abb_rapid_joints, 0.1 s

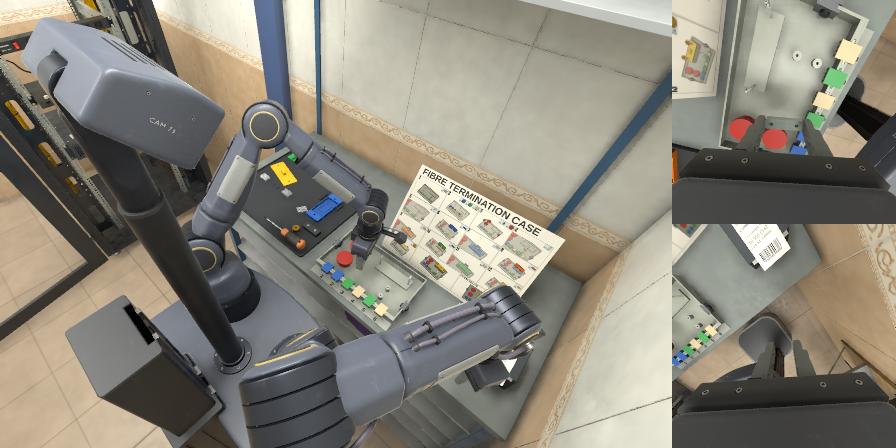R joints 12 -18 -13 115 -23 75 9, 242 -400 251, 0 0 -100, -50 -86 0, 26. L joints -27 47 13 97 -32 55 -14, 404 -47 94, 0 1 -100, -96 -26 0, 53. Torso joints 574. Base. Camera -74 -364 902, 48 44 -76, 69 -72 2
T_ROB_R: MoveAbsJ [12.4,-17.9,-13.4,114.6,-23.0,74.9,9.2], vmax, fine, tool0;
T_ROB_R: g_MoveTo 25.8;
T_ROB_L: MoveAbsJ [-27.5,47.3,13.4,97.0,-32.3,54.9,-13.7], vmax, fine, tool0;
T_ROB_L: g_MoveTo 53.1;
Set_torso [574.2];
Set_base [0.0,0.0,0.0];

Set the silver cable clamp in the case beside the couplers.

T_ROB_L: MoveAbsJ [-31.6,53.2,15.7,90.2,-32.9,57.6,-16.8], vmax, fine, tool0;
T_ROB_L: g_MoveTo 43.2;
